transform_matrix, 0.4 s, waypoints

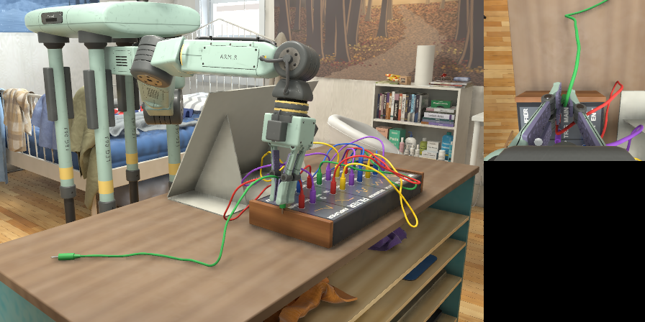R 832 -232 89, 0 -18 -98, -100 1 0, 10. Base. Camera 1338 -928 368, -64 73 -24, 76 65 0
matrix: -0.012 -1.000 -0.001 0.832 -0.984 0.012 -0.177 -0.232 0.177 -0.001 -0.984 0.089; gripper: 0.010
base: 0.000 0.000 0.000

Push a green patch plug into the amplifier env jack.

matrix: -0.012 -1.000 -0.001 0.818 -0.984 0.012 -0.176 -0.219 0.176 -0.001 -0.984 0.180; gripper: 0.005
